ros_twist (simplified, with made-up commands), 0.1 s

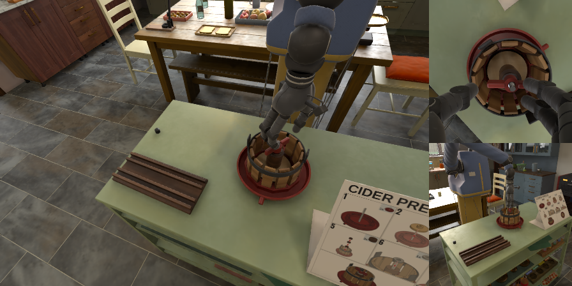R 705 36 186, 1 0 -100, 82 -57 0, 69, tips 0 -47 176, 15 45 178, -15 45 178. Camera 1145 64 652, -55 -34 -77, -43 90 -9

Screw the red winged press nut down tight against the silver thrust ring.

twist: {linear: {x: 0.005, y: -0.005, z: -0.053}, angular: {x: 0.00, y: 0.01, z: 0.11}}
gripper: {position: 0.059}
thumb: {thumb_x: 0.000, thumb_y: 0.000, thumb_z: 0.000}
index: {index_x: 0.000, index_y: 0.000, index_z: 0.000}
middle: {middle_x: 0.000, middle_y: 0.000, middle_z: 0.000}
